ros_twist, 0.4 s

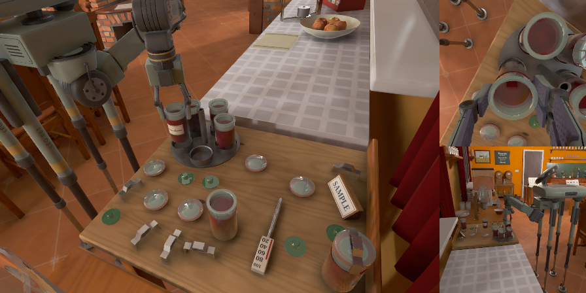R 518 17 133, 0 0 -100, 86 51 0, 57. Base. Camera 888 -457 504, -34 67 -66, 91 40 -7

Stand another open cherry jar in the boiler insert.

twist: {linear: {x: -0.003, y: 0.001, z: -0.021}, angular: {x: 0.00, y: 0.00, z: 0.00}}
gripper: {position: 0.052}
cmd_vel: {linear: {x: 0.000, y: 0.000}, angular: {z: 0.000}}
